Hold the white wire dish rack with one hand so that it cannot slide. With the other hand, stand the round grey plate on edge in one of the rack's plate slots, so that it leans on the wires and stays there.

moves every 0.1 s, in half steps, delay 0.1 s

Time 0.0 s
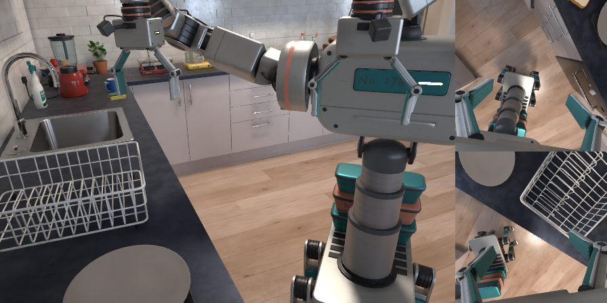C524 R446555450500600500409500540144e461524526 L556556399500600500409500540144e638504381

hold
R500494500e507482504 L500494500e503488505
R500480500e516450511 L500478500e505466512
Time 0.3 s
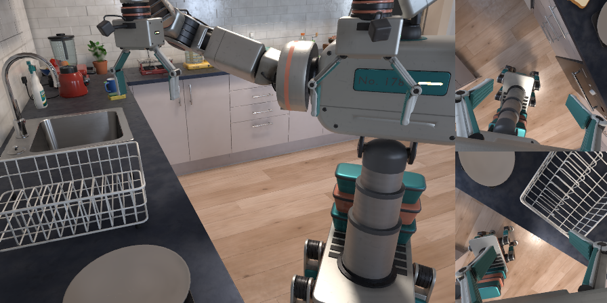C524 R446555450500600500409500540144e461524526 L556556399500600500409500540144e637504381

R502460501e527412516 L500460500e506444516
R502444501e536388514 L501444502e506430516
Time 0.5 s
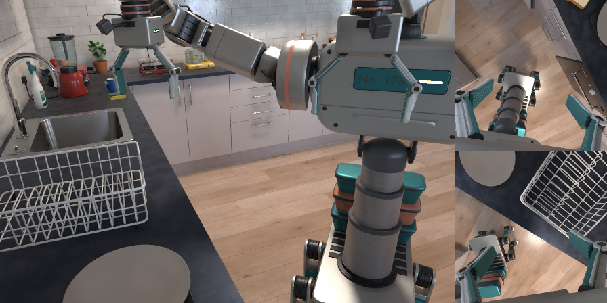C524 R446553450500600500408500540144e462521526 L556554399500600500409500540144e638502381

R500438500e540380511 L502440501e504430514
R498442499e542382507 L501444498e503434511
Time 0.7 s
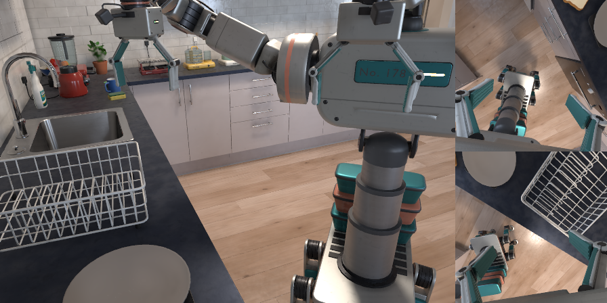C524 R447548450500600500408500540144e465512527 L556549399500600500408500540144e638496383

R498454499e538394506 L499456498e503444505
R500472500e536412506 L498472499e502458501
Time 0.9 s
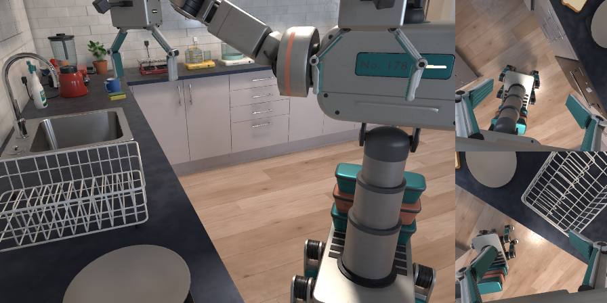C524 R446542450500600500408500540144e470497528 L556543399500600500408500540144e639488384

Re524444503
hold
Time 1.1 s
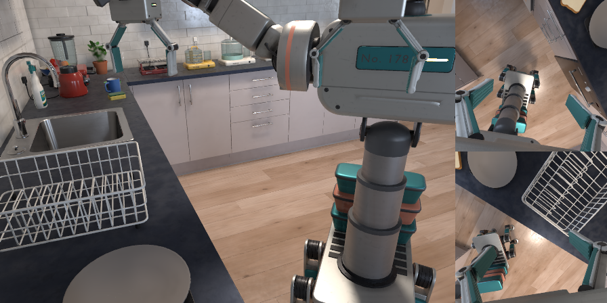C524 R446540450500600500408500540144e472493529 L556541399500600500409500540144e639486384

hold
hold
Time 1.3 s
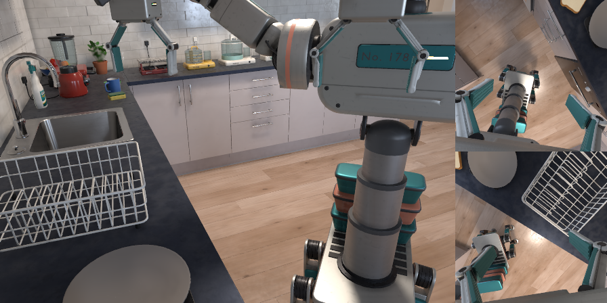C524 R446540450500600500408500540144e473490529 L556542399500600500409500540144e639485384

hold
R498522491499492502493 L502498501
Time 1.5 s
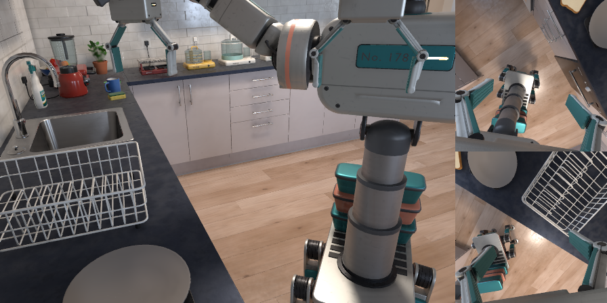C524 R446540450500600500408500540144e473490529 L556542399500600500409500540144e639485384

R495548480498482501478
R493584467498470501500
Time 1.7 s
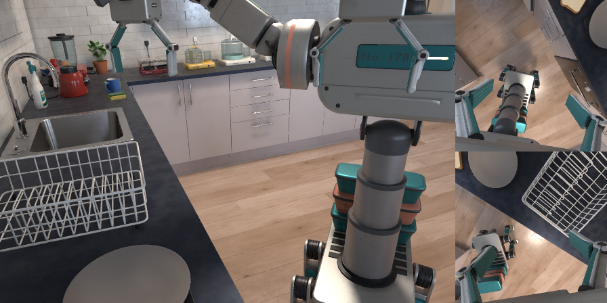C524 R446543449499600500407499537140e472491528 L556541399500600500408500540144e639485384

R490602460498462501461
R489614457497458503500
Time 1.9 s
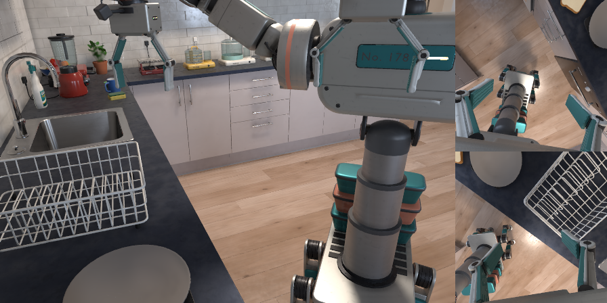C524 R445549446499600499404499530117e471493528 L556541399500600500408500540144e639485384

R486616461497456503460
R481618472497456503460
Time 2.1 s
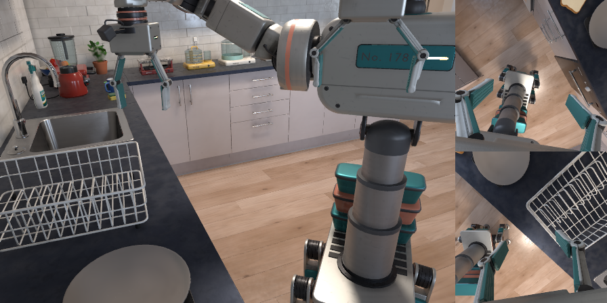C524 R444562442498600499401498514088e466499525 L556541399500600500409500540144e639485384

R476616483498456501460
R473618499501456498474e470562496
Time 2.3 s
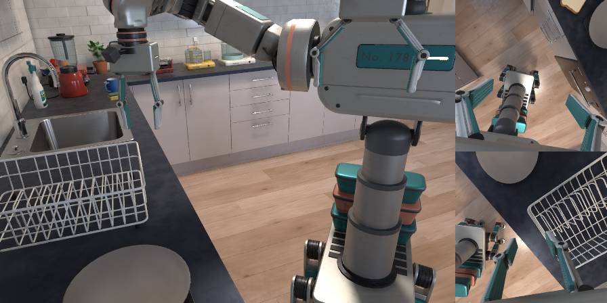C524 R443569440498600498400498504051e465501524 L556541399500600500409500540144e639485384

R475616510503458497500
R481604509504464495500
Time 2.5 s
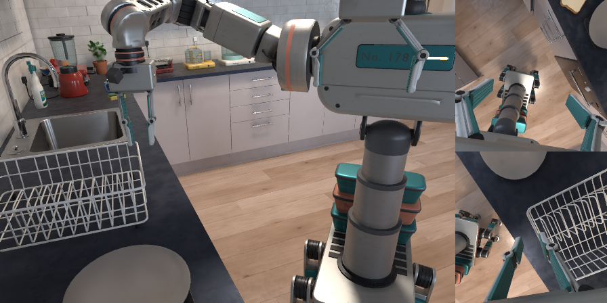C524 R441580440499600498400499491036e462506523 L556541399500600500409500540144e639485384

R487586501503470497500
R495554496501480498500
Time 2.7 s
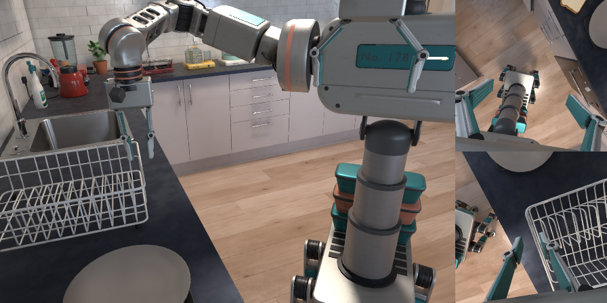C524 R439590441501600500402501478036e459512522 L556541399500600500408500540144e639485384

hold
hold
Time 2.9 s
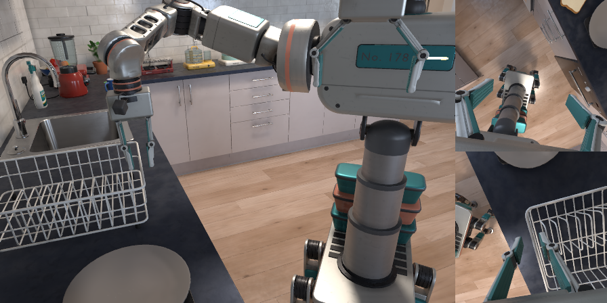C524 R438593441501600500403501474036e459512521 L556541399500600500409500540144e639485384

hold
R501512498500500500497
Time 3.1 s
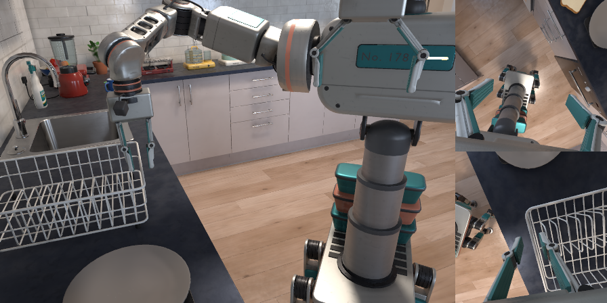C524 R438594441501600500404501473036e459513521 L556541399500600500409500540144e639485384

R502528499500500500495
R502546499
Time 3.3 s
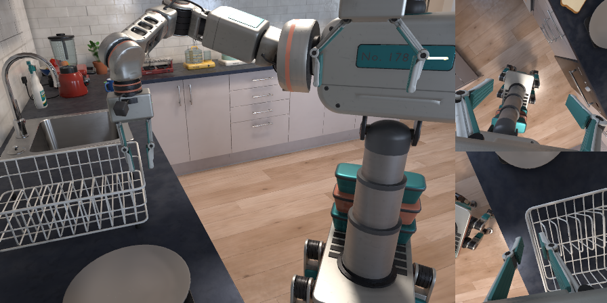C524 R438594440501600500404501473031e459513521 L556541399500600500409500540144e639485384

R502556499
R502554499
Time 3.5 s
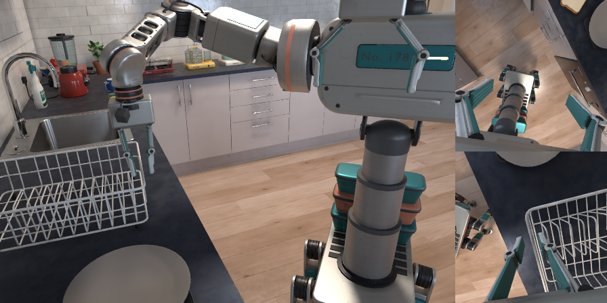C524 R439599440501600500404501473031e458514520 L556541399500600500409500540144e639485384

R502546499
R501530498
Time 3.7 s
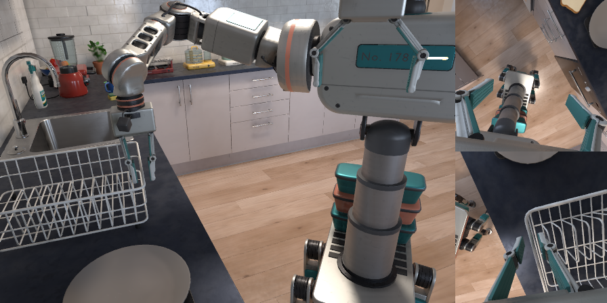C524 R439603440501600500404501473031e458516520 L556541399500600500409500540144e639485384

hold
hold
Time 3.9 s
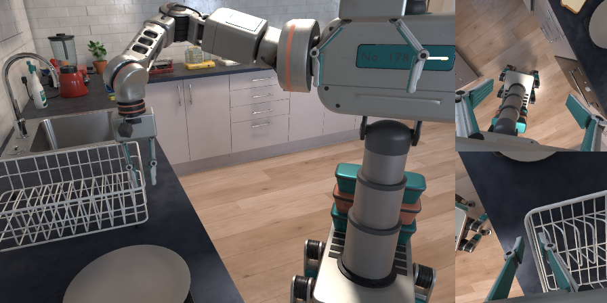C524 R439606440501600500404501473031e457517519 L556541399500600500409500540144e639485384

hold
R500500500500500500469
hold
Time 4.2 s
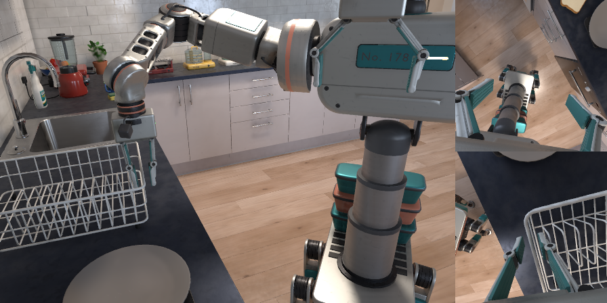C524 R439606440501600500404501473031e457517519 L556541399500600500409500540144e639485384

hold
hold
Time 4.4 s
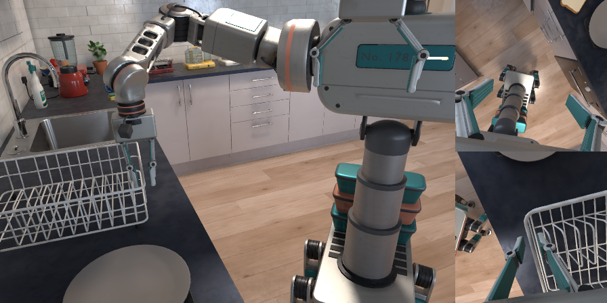C524 R439606440501600500404501473020e457517519 L556541399500600500409500540144e639485384

hold
hold
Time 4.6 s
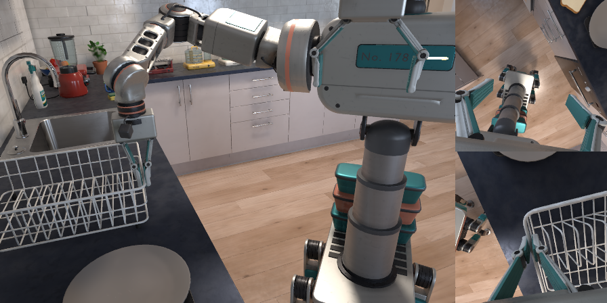C524 R439606440500600500404500472006e457517519 L556541399500600500409500540144e639485384

R503498503
R513498506
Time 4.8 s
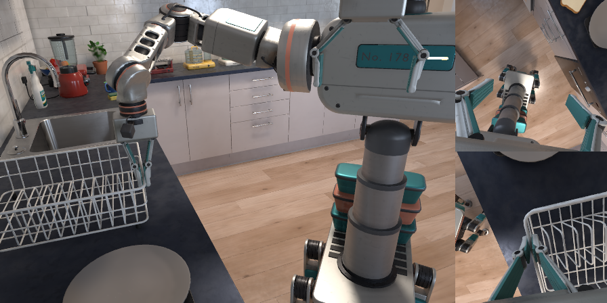C524 R439606440499600499404498471005e457517520 L556541399500600500408500540144e639485384

R526498509502502494500
R548498515502500494500
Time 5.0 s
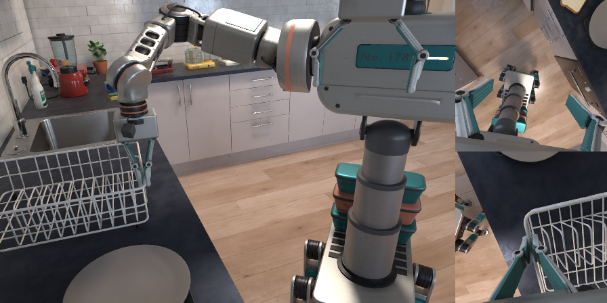C524 R439606440498600499404498471005e457517520 L556541399500600500409500540144e639485384

R569500521502498494500
R581500523504496493500e501518525
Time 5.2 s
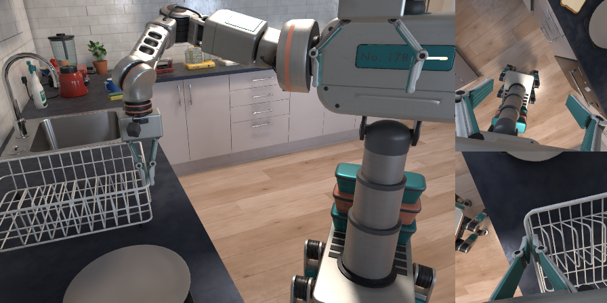C524 R442606441498600498405497470005e457518522 L556541399500600500409500540144e639485384

R585500522505496491500
R586500520505496491500
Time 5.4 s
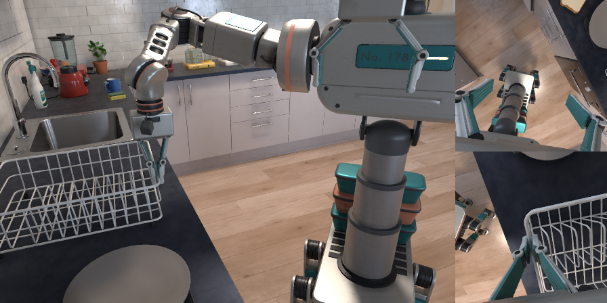C524 R449606443497600498405497469005e458520525 L556541399500600500408500540144e639485384

R588500520504494493500
R587500516
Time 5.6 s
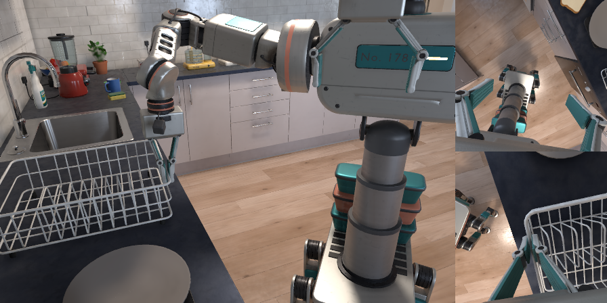C524 R455606444497600498405497468005e458521527 L556541399500600500408500540144e639485384

R585500515505494491500
R570500511
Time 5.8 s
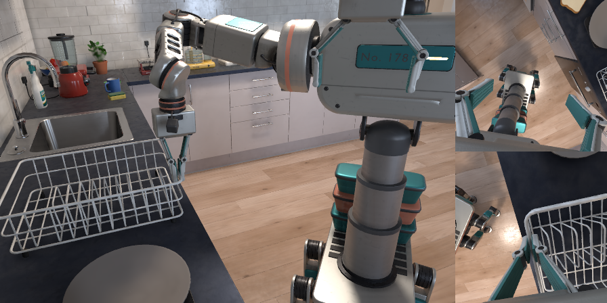C524 R462606445497600499406497466005e458522528 L556541399500600500408500540144e639485384

R554500509
hold
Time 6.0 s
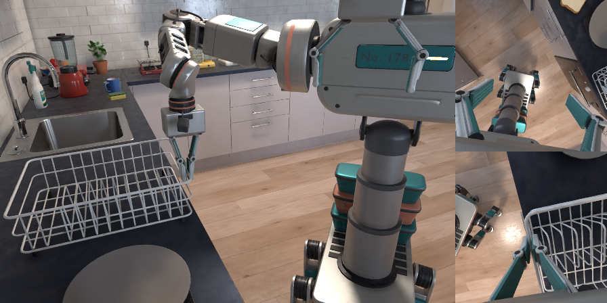C524 R468606446497600499406497466005e458521528 L556541399500600500408500540144e639485384

R519500505
hold
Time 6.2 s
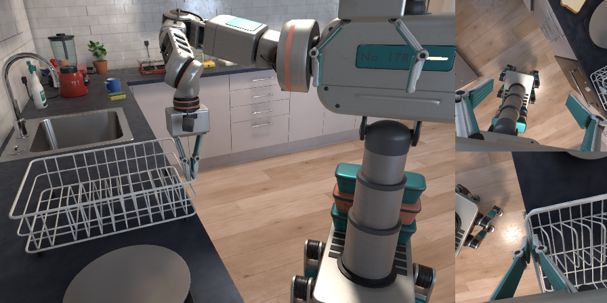C524 R469606446497600499406497465005e458521528 L556541399500600500409500540144e639485384

hold
hold
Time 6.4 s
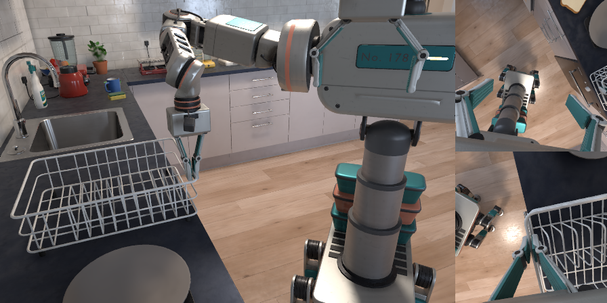C524 R470606446498600499406498465005e458521528 L556541399500600500409500540144e639485384

R505500495502500492500
R506500487502504494500
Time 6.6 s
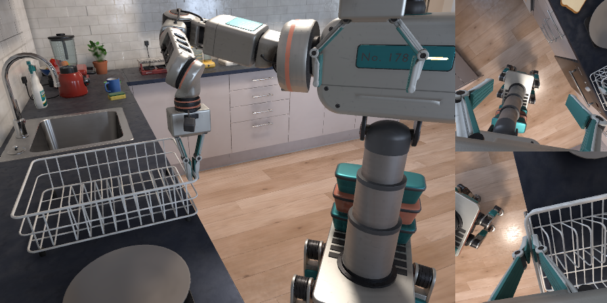C524 R470606446498600499406498465005e458521528 L556541399500600500409500540144e639485384

R506498471502508494500
R505500458502512494500
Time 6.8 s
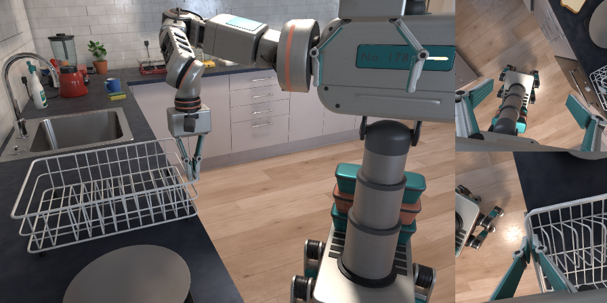C524 R470606445498600499406498467005e458521527 L556541399500600500409500540144e639485384

R504500457502512494500
R503500468502510494500
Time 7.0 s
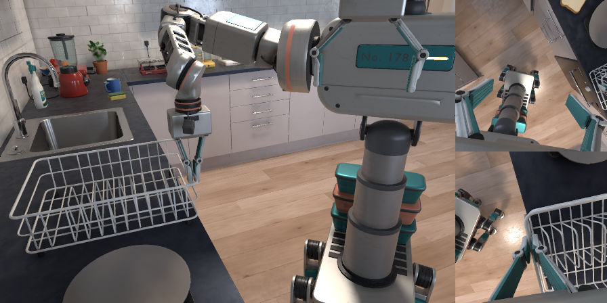C524 R471606441498600499405498470005e458518523 L556541399500600500409500540144e639485384

R501500482
hold
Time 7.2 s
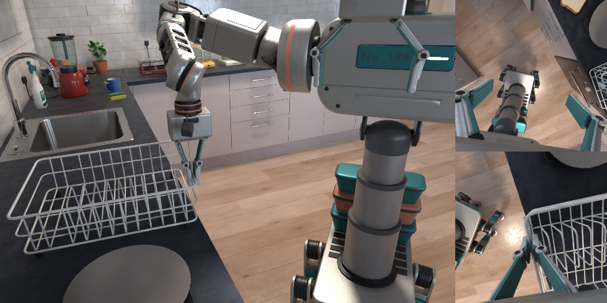C524 R471606438498600500404498473005e458515518 L556541399500600500409500540144e639485384

hold
hold
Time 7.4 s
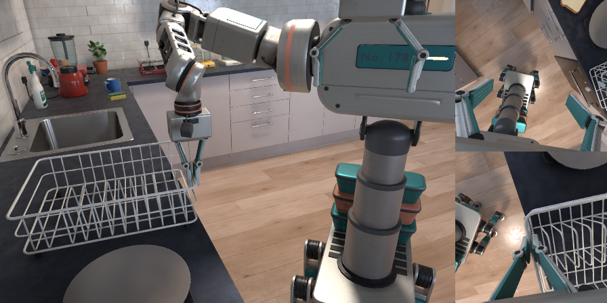C524 R471606438498600500404498473005e458515517 L556541399500600500409500540144e639485384

hold
R500498500502500494530
hold
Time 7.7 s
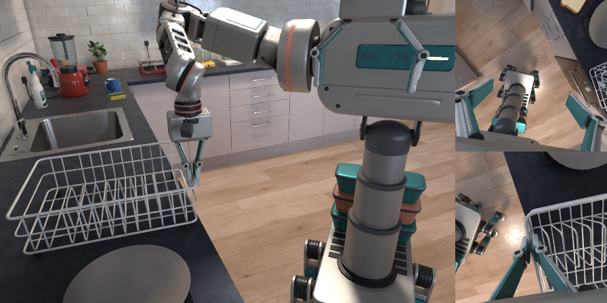C524 R471606438498600500404498473005e458515517 L556541399500600500408500540144e639485384

hold
hold
hold
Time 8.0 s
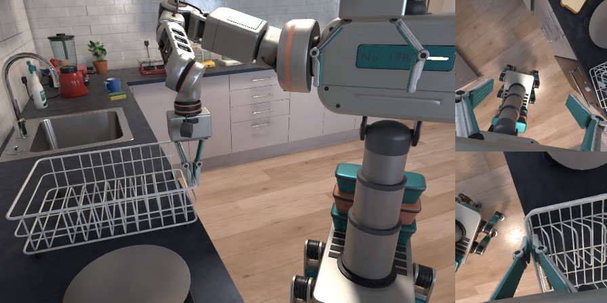C524 R471606438498600500404498473005e458515517 L556541399500600500409500540144e639485384

hold
R501498502
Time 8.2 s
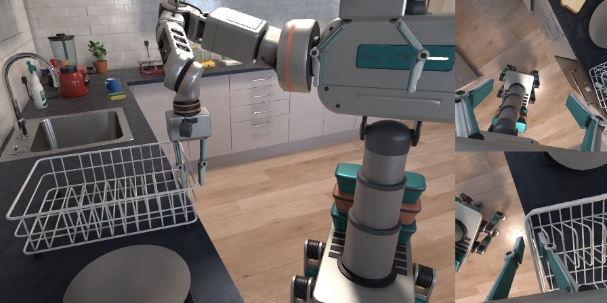C524 R471606438499600500404499473036e458515517 L556541399500600500408500540144e639485384

R502484501501500498500
R500464500
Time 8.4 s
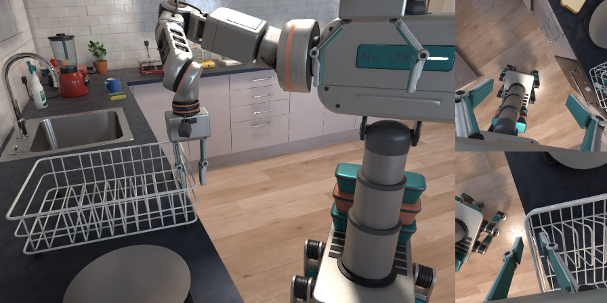C524 R471606438500600500404500473036e458515517 L556541399500600500409500540144e639485384

R500444500
R499436498497500497500
